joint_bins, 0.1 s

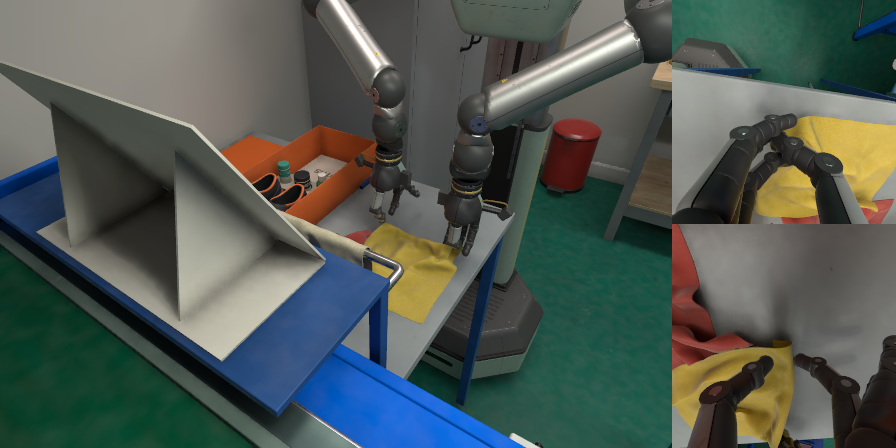R joints 83 17 -116 87 -62 -6 -17, 508 -79 53, 1 0 -100, -100 4 -1, 23, tips 0 -21 144, 23 103 129, 0 20 147, -23 101 131. L joints 84 20 -117 85 -60 -3 -20, 526 110 49, 0 -2 -100, 100 8 0, 0, tips 0 -4 141, 23 5 144, 0 -17 152, -23 5 144. Torso joints 886. Base. Camera 1274 372 711, -62 -49 -61, -59 80 -5

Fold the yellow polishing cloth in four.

127 128 128 128 128 127 128 47 128 128 128 128 128 128 128 128 128 128 128 128 128 128 128 128 128 128 128 0 128 128 128 128 128 128 128 128 128 128 128 128 128 128 128 128
